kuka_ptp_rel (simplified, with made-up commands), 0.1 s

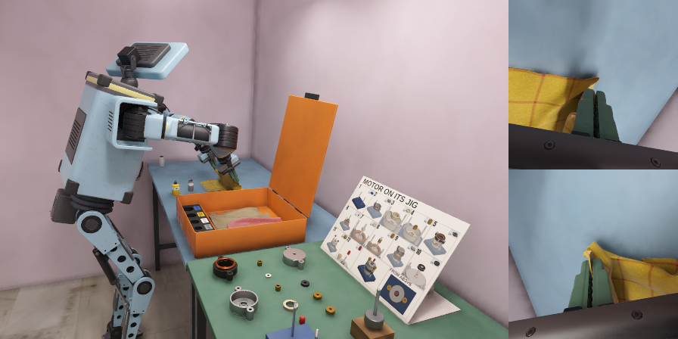R joints 101 18 -106 91 51 -69 -5, 568 -62 80, 48 -3 -88, -88 -1 -48, 2. L joints 102 39 -107 97 51 -56 -15, 583 196 74, 48 -3 -87, 87 2 48, 3. Torso joints 461. Base. Camera -284 -1569 642, 52 81 -28, 85 -53 5

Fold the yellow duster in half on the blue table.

R: PTP_REL {A1 -0.47, A2 0.26, A3 -0.44, A4 1.29, A5 -1.66, A6 -0.27, A7 1.72}
R: GRIP(0.0)
L: PTP_REL {A1 -0.60, A2 0.38, A3 -0.23, A4 1.06, A5 -2.13, A6 -0.30, A7 1.43}
L: GRIP(4.4)
